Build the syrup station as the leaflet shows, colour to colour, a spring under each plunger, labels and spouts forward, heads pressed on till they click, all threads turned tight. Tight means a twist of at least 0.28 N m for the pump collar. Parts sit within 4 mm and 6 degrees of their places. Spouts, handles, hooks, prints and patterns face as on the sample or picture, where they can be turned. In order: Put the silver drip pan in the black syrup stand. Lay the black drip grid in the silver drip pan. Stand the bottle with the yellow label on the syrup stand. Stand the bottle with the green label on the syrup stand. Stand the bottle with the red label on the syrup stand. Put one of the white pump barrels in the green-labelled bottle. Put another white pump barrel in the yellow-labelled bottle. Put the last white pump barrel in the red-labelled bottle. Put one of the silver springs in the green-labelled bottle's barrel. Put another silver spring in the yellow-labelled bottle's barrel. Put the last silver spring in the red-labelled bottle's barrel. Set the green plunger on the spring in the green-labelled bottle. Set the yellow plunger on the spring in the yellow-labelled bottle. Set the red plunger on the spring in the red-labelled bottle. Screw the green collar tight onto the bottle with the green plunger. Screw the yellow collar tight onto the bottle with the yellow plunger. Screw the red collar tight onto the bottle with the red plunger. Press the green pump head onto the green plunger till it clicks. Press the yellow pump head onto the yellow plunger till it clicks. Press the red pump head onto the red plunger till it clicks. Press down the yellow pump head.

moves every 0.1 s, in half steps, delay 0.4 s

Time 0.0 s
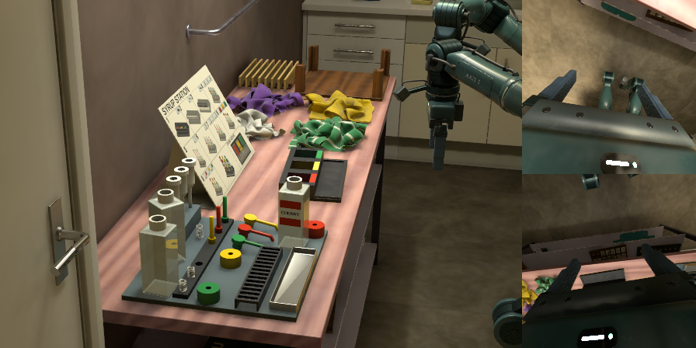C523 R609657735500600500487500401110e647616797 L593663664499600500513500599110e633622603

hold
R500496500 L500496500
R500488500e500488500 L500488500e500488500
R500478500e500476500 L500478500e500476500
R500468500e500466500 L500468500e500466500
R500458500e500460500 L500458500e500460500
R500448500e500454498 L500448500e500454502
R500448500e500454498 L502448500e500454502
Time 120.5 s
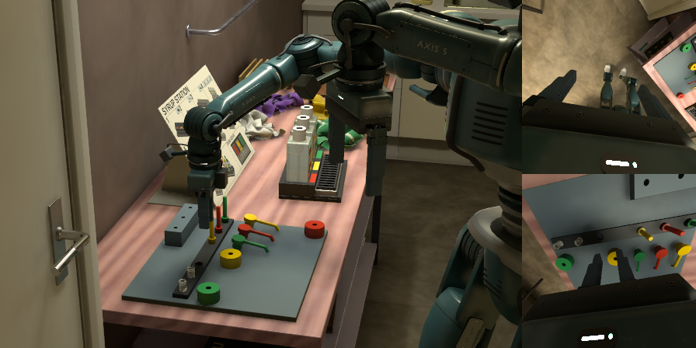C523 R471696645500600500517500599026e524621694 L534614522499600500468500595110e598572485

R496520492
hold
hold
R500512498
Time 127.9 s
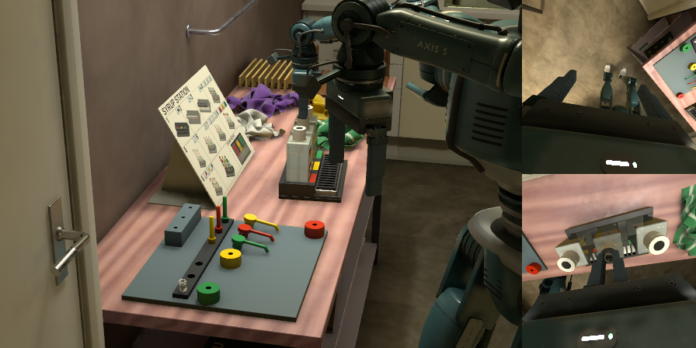C523 R529676769500600499517501599014e592604734 L534614522499600500468500595110e598573485

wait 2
R500480498
R498462494
R489462474
R478472447e506500500
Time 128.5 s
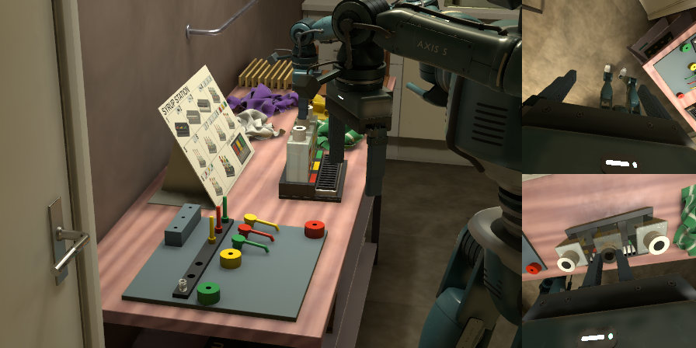C523 R529676769500600499517501599025e592604734 L534614522499600500468500595110e598573485

R466488423
R457500409
R455510399
R455514399
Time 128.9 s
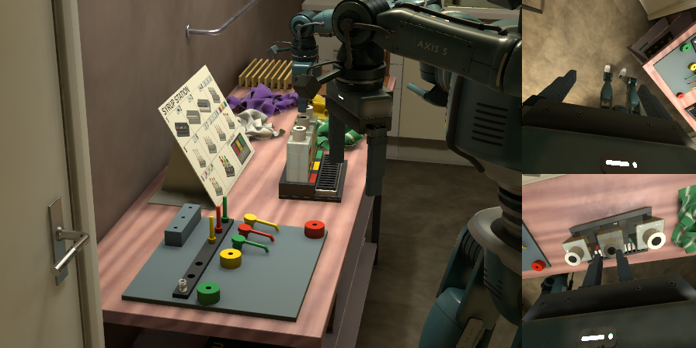C523 R527670765500600500517500599025e594602734 L534614522499600500468500595110e598573485

R455518399
R457520401e458510499
R457522401e454516499
R457524401
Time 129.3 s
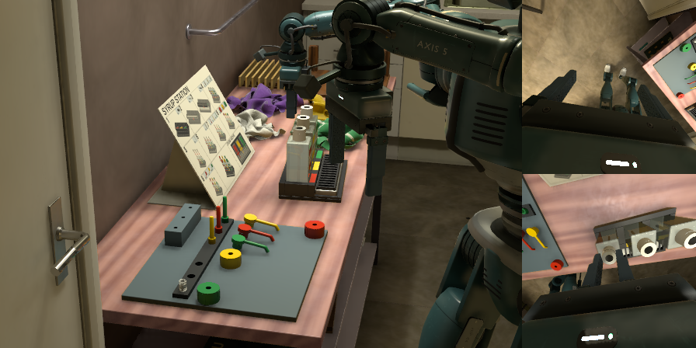C523 R519670745500600500517500599025e590602734 L534614522499600500468500595110e598573485

R455524401
R457526403
R457526401
R457526401
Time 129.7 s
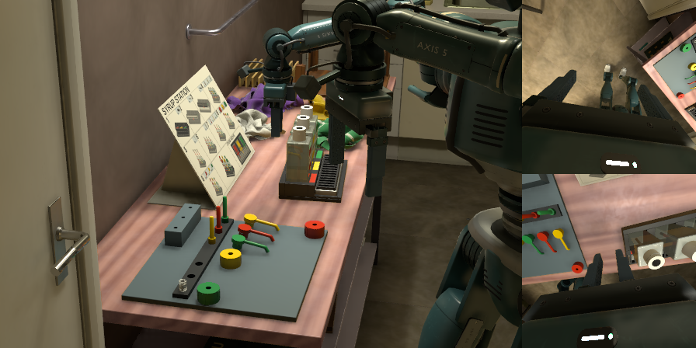C523 R509674723500600500517500599025e579604733 L534613522499600500468500595110e598572485

R457526403
R457528403
R457528403
R457528403
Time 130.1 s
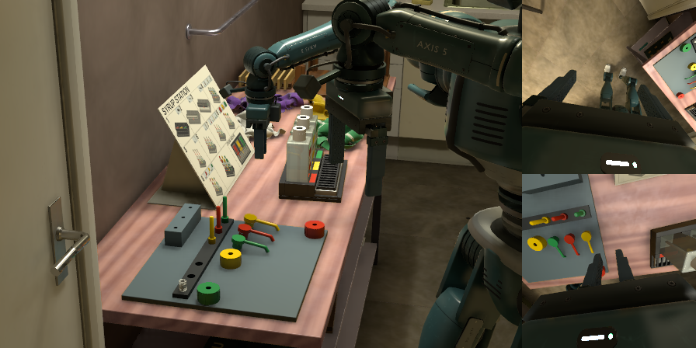C523 R499680702500600500517500599025e564607729 L534614522499600500468500595110e598573485

R457528403e426516448
R459528403
R457526405
R459528403
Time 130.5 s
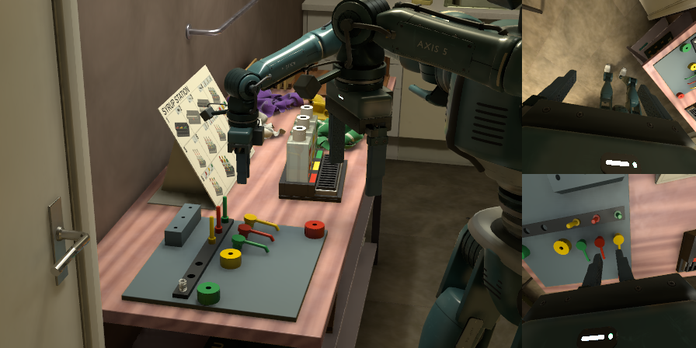C523 R490686681500600500517500599025e546612720 L534614522499600500468500595110e598573485

R457528403
R457528403
R459530405
R459530405500502502500
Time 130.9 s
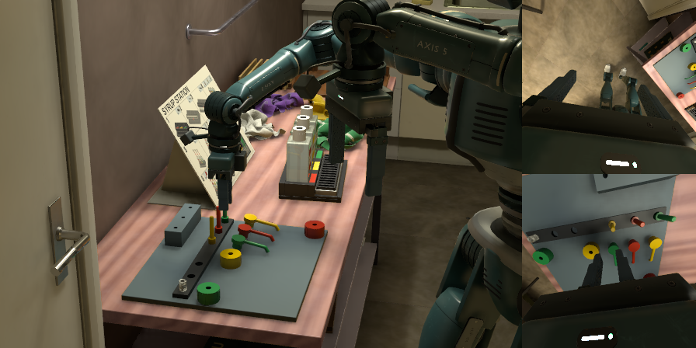C523 R480692659500600500517500599025e531617706 L534614522499600500468500595110e598573485

R459532407
R461532411
R470528433
R481522455
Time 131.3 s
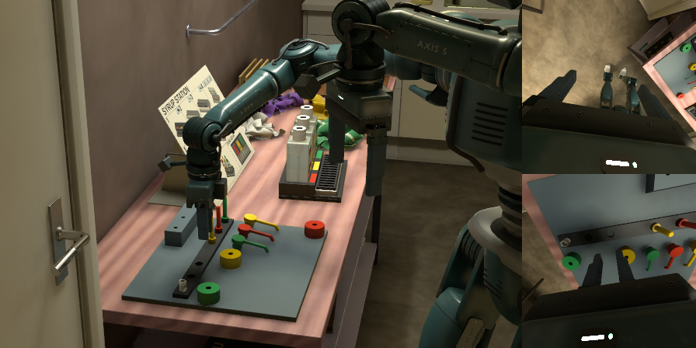C523 R471699638501600500517500599025e520623686 L534614522499600500468500595110e598573485

R491510480
hold
hold
hold
